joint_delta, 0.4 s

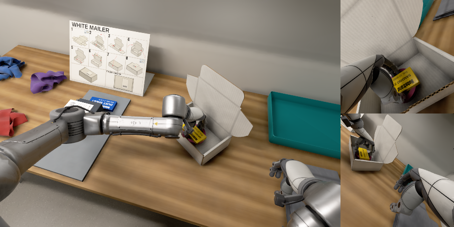R joints 44 62 -54 124 39 -61 50, 620 -199 152, 8 4 -100, 90 42 9, 40, tips 14 23 134, 25 79 135, 7 79 135, -11 43 71. L joints 44 37 -54 95 30 -65 47, 710 139 37, 0 0 -100, -96 26 0, 53, tips 13 -14 134, 26 -84 135, 7 -84 135, -11 -47 60. Torso joints 761. Base. Camera 216 -79 754, 54 37 -76, 60 -80 3

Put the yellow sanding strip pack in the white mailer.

R500500500500500500500499t500500500i500500500m500500500r500500500 L500499500499499501500519t499509500i500490500m500490500r500503508 B500500500
